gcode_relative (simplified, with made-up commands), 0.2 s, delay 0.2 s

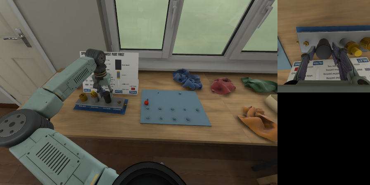R 665 322 839, 0 0 -100, -8 100 0, 51. Base. Camera 236 18 1320, 70 16 -69, 22 -98 0

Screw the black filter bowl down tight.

G91 G1 X-0.5 Y-0.2 Z-0.2 A0.0 B0.0 C16.2 S54.9
